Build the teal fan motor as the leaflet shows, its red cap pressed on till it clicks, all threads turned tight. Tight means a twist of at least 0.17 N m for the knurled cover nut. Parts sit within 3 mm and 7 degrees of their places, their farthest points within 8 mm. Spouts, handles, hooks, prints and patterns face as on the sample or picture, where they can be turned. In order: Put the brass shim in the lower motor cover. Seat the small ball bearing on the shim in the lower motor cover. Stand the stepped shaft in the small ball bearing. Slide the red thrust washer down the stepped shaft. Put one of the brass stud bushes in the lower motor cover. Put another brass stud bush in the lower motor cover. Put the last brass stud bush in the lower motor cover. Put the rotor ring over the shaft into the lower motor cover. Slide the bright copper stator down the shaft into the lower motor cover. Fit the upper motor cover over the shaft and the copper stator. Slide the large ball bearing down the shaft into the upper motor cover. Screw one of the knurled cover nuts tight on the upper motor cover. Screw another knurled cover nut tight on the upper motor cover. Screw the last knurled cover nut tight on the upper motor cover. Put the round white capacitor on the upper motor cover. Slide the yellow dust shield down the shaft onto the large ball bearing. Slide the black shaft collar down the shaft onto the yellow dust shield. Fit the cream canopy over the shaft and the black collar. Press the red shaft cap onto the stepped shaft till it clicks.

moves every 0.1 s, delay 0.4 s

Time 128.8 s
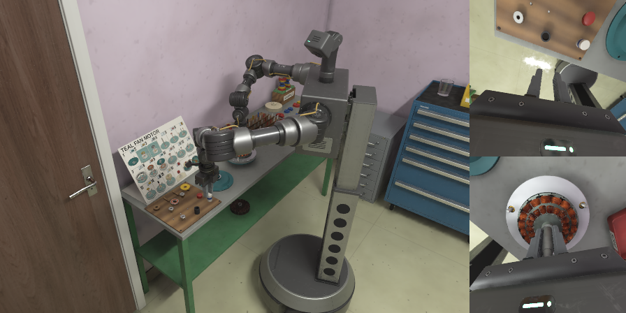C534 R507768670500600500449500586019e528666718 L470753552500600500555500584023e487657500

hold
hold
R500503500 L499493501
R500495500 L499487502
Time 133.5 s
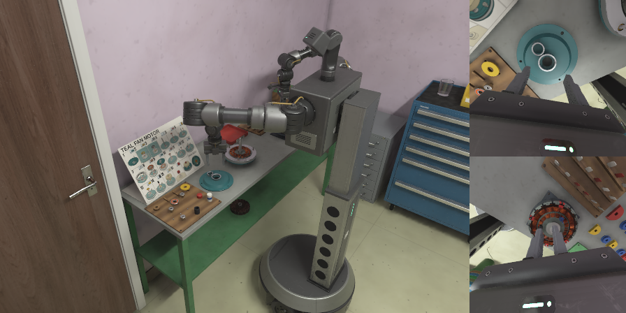C534 R572740740500600499482501598019e625647755 L475760620500600500600500510067e460662568

hold
L500493500
L500487499
L499482499
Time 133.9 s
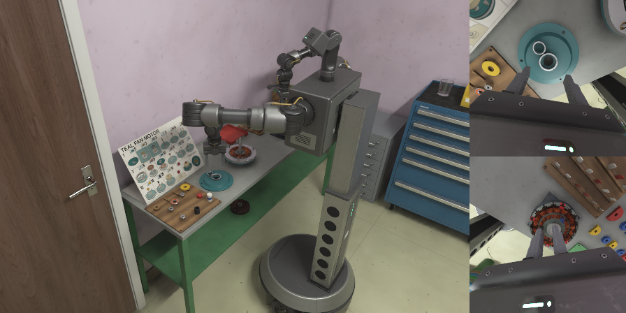C534 R570740739500600500481500598019e624647755 L474760619501600500600499510067e460662568

L500480500
L502489501
L502502500
L502518499
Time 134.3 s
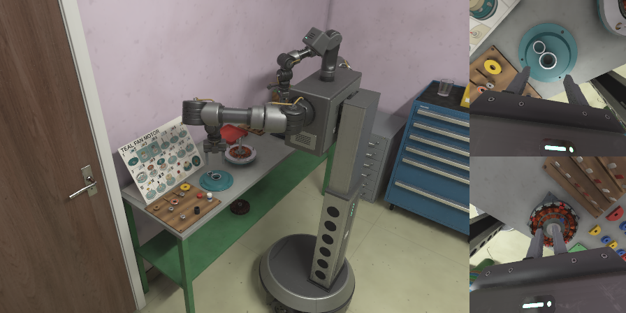C534 R570740739500600500481500598019e624647755 L474755619500600500600500510067e459659567

L500529500
L500536500
L500535500500500501500
L500527500
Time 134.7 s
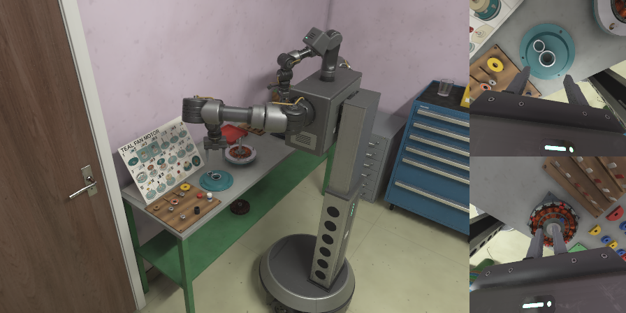C534 R571740739500600500481500598019e624647755 L475754619500600500599500510067e460658567

L500518499
L500508500
L501502500
hold
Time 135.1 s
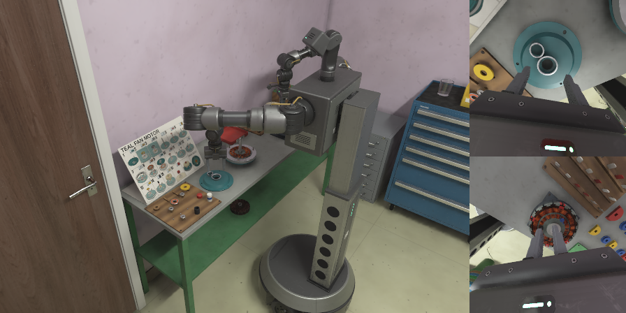C534 R570740739500600500481500598019e624647755 L475769619500600500600500510067e460668569

L500500500
L500501500
L500507500
L500514500
L500518499
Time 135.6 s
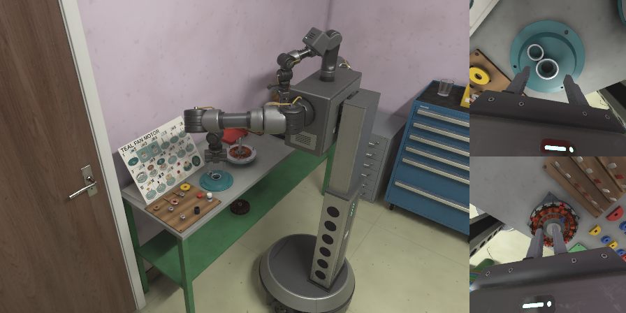C534 R570740739500600500481500598019e624647755 L475772619500600500600500510067e460671570

L500517499e502510504
L500510500e501505502
Le500501500
L500500500
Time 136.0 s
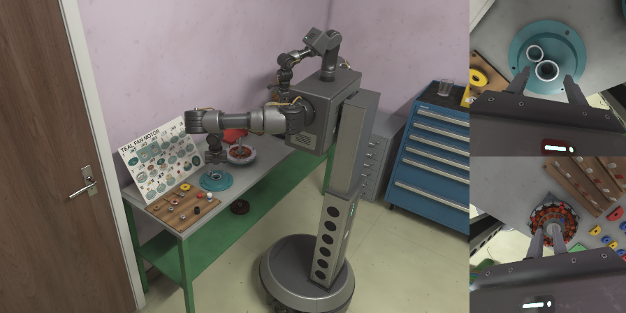C534 R571740739500600500481500598019e624647755 L475775619500600500600500510067e460673570

L500500500500500500475
hold
hold
hold
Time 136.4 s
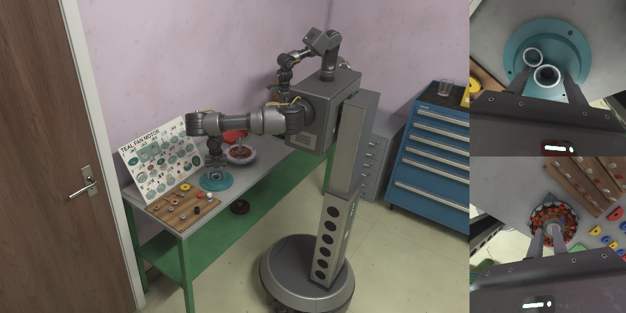C534 R570740739500600500481500598019e624647755 L475780619500600500600500510067e461676571

hold
hold
L500492500500500500490
L500482500
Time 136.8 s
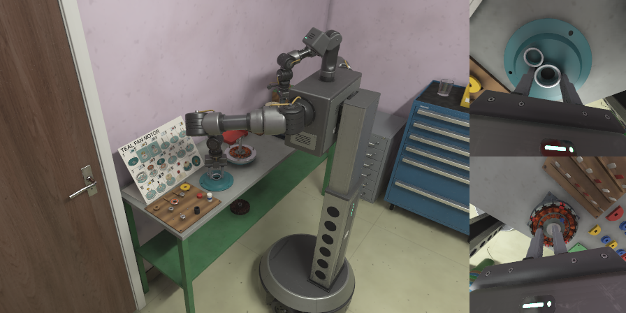C534 R570740739500600500481500598019e624647755 L475780619500600500600500510050e461676571

L500467501
L501453502
L505449507500499500500
L508452513500496500500e500467507
L509466513500487500500e501476509
L507479511500478500500
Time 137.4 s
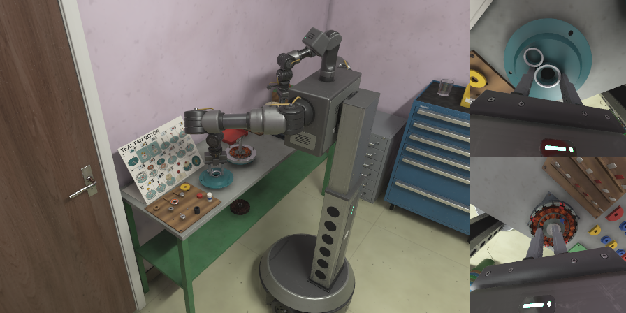C534 R570740739500600500481500598019e624647755 L475773619500600500599500510050e460672570

L506487510500474500500
L506488511500473500500e503490512
L507488511500473500500e504485514
L508488512500474500500e504487513
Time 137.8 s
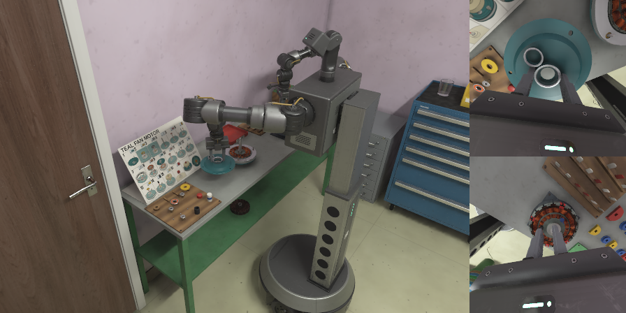C534 R570740739500600500481500598019e624647755 L478754624500600500597500524050e460659573

L510490514500474500500e504493514
L510491514500473500500e504496514
L510491514500473500500e506490517
L509492514500473500500e507488518
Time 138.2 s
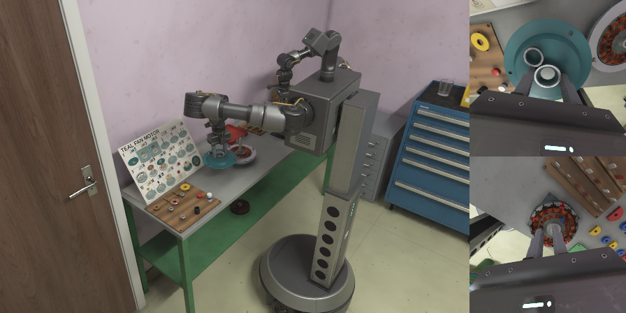C534 R570740739500600500481500598019e624647755 L480750628500600500583500556050e461655577

L510492515500473501500e505493515
L510491515500473500500e506497515
L510491515500473500500e507495516
L510491516500473500500e509488518
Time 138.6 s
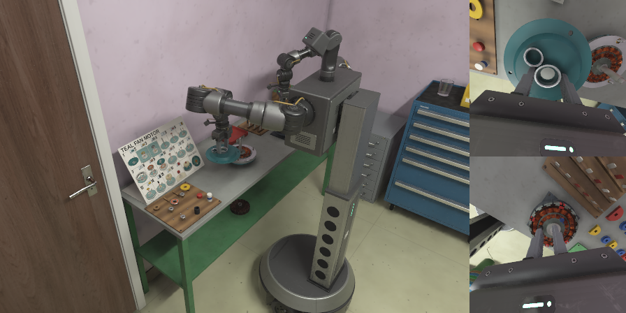C534 R570740739500600500481500598019e624647755 L484746634500600500554500584050e463652583

L510492515500474500500e509489517
L510492514500474500500e507495514
L510491515500473500500e506499513
L510492515500473500500e507498514
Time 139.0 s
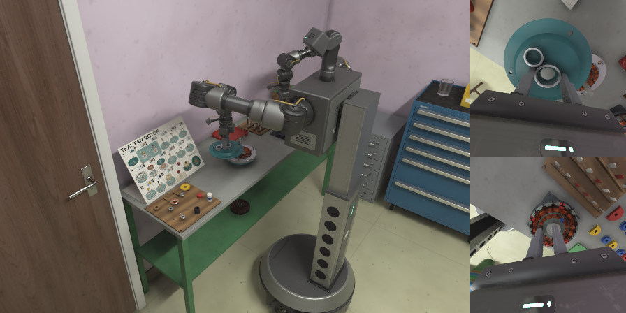C534 R570740739500600500481500598019e624647755 L488744640500600500516500599050e466650590

L510492515500473500500e510491516
L510491515500473501500e511488516
L510491515501473500500e509493513
L510492515501473500500e508497512
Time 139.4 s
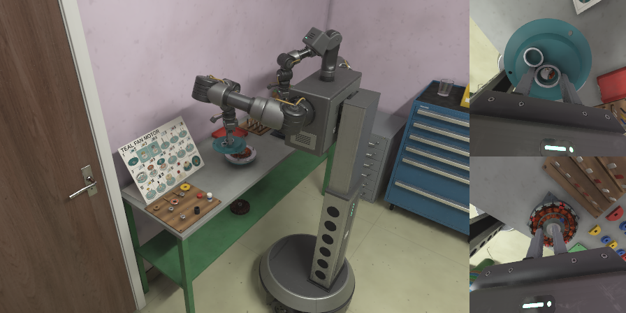C534 R570740739500600500481500598019e624647755 L493740648501600500471501596050e470647598

L510492515500473500500e509497514
L510492514500474500500e512491515
L510493514500473500500e511493514
L509494513500473500500e509498512
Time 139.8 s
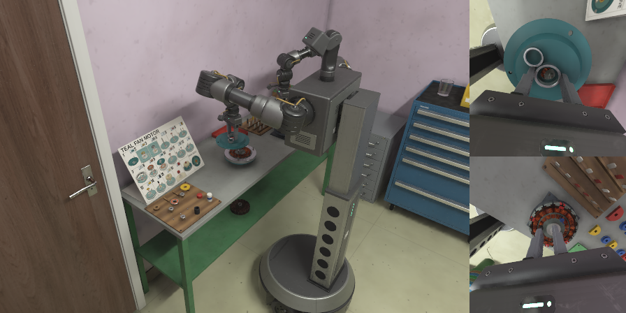C534 R570740739500600500481500598019e624647755 L497738655501600500435500576050e474644604

L508495512500474500500e507503511
L507498510500476500500e508498510
L506500509501477500500e509493509
L505500508500479500500e507498508
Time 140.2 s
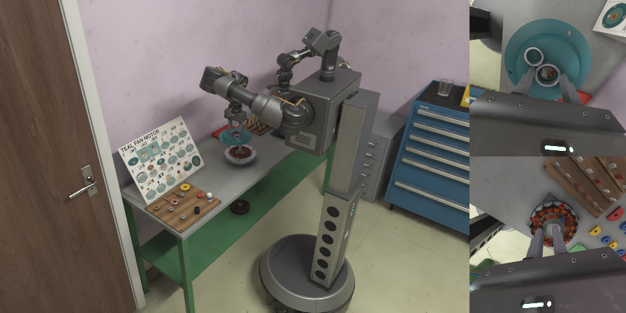C534 R570740739500600500481500598019e624647755 L501736660500600500413500549050e477643609

L505501507500481500500e505505508
L506506508500484500500e504509508
L506522508500491500500e505518511
L506538509e506527513
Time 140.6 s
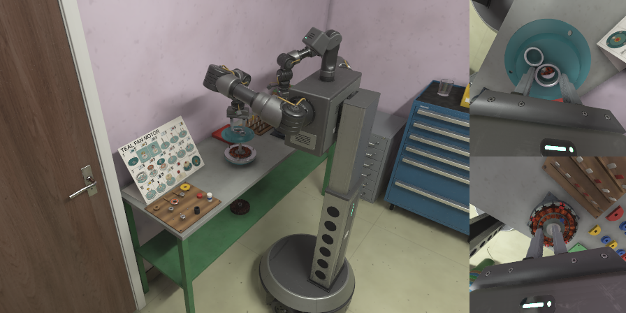C534 R570740739500600500481500598019e624647755 L504735665500600500401500513050e480642613

L504545505e506533512
L502543502e502531507
L501533500e500529503
L500520498e499519501
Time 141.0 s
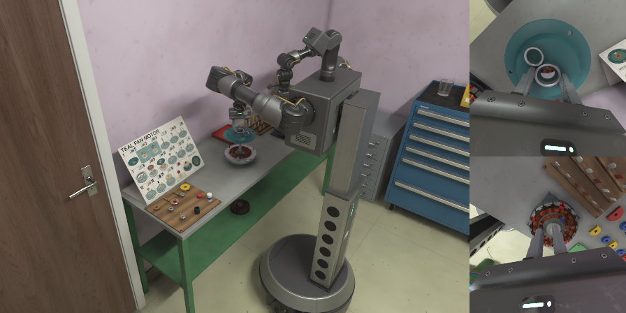C534 R570740739500600500481500598019e624647755 L506740669500600500400500490050e483647618

L500508498
hold
hold
L500498500
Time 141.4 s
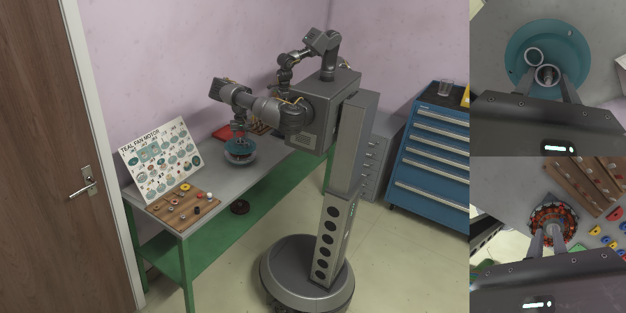C534 R570740739500600500481500598019e624647755 L507758670500600500400500490050e484661621

hold
L500501500
L500503500501500500500
L500503500
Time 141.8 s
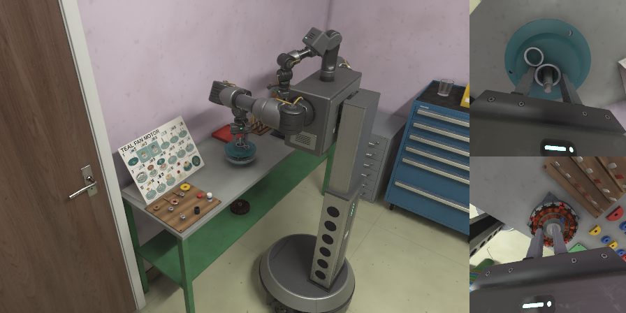C534 R570740739500600500481500598019e624647755 L507761670500600500400500490050e484663621

L500503500
L500504500
L500504500
L500504500
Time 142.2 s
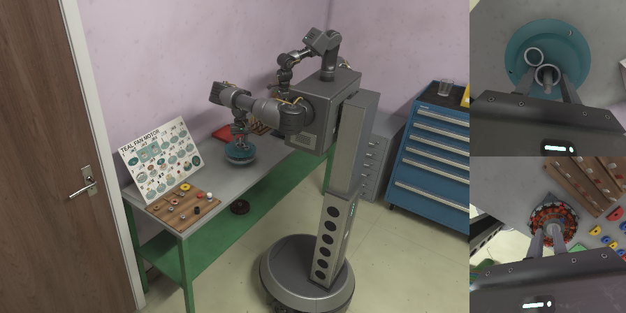C534 R570740739500600500481500598019e624647755 L507762670500600500400500490050e484664621

L501504500
L501504499
L500503499
L500503500
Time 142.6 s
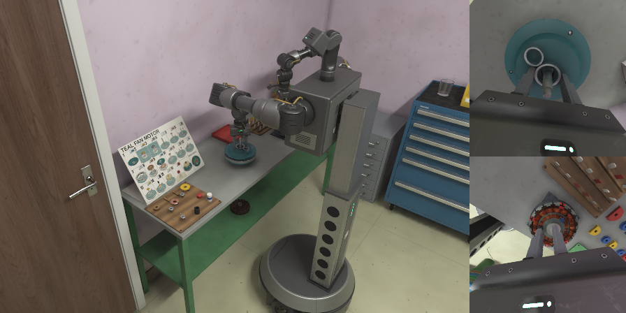C534 R570740739500600500481500598019e624647755 L507765670500600501400500490050e484666621

L500502500
hold
hold
L500498500
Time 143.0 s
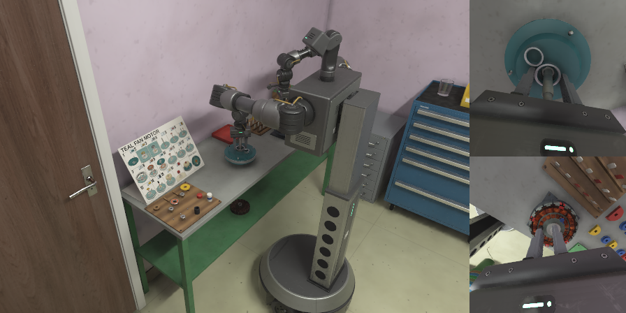C534 R570740739500600500481500598019e624647755 L507767670500600501400500490050e485668621

hold
hold
hold
L500500500500500500513
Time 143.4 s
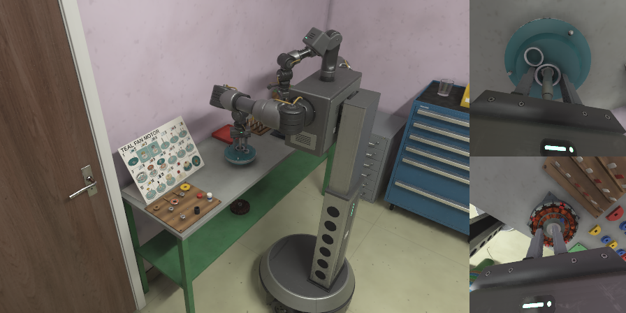C534 R570740739500600500481500598019e624647755 L507767670500600501400500490050e485668622

hold
hold
hold
hold
hold
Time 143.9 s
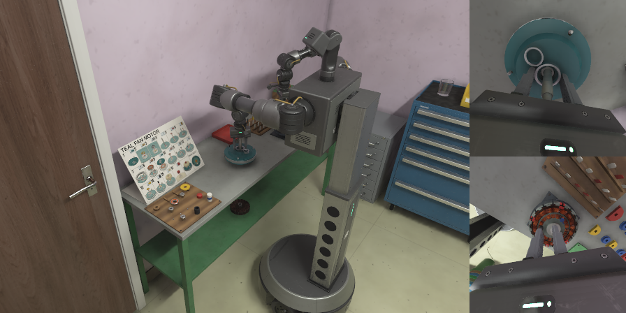C534 R570740739500600500481500598019e624647755 L506767671500600501400500490050e485668622

hold
hold
L500494499
L501486499
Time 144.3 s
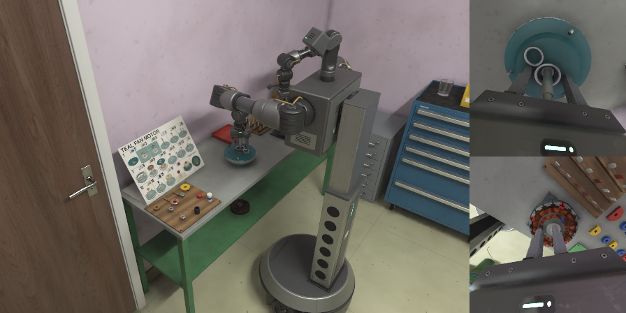C534 R570740739500600500481500598019e624647755 L506767671500600501400500490063e485668622

L500472499
L498461497
L493462491500502500500
L487473483500506500494e485476481
L479488473500511500500e481482474
